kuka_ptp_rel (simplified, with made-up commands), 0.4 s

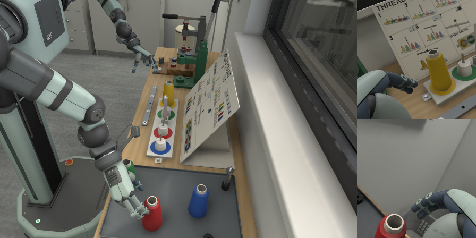R joints 122 54 17 115 42 49 44, 483 -429 880, 50 9 -86, 27 -96 5, 59, tips 12 3 105, 20 75 105, 5 75 106, -9 34 55. L joints 122 87 19 134 4 20 -65, 381 222 880, 6 -50 -86, -100 1 -7, 81, tips 13 11 103, 20 -89 104, 5 -89 105, -8 -34 56. Torso joints 755. Base. Camera 558 -787 1430, -1 78 -62, 100 6 7

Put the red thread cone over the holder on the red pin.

R: PTP_REL {A1 -7.51, A2 -3.64, A3 2.55, A4 -4.95, A5 -2.20, A6 0.72, A7 2.10}
R: GRIP(59.7)
L: PTP_REL {A1 -0.03, A2 -0.12, A3 0.00, A4 -0.04, A5 -0.06, A6 -0.01, A7 0.07}
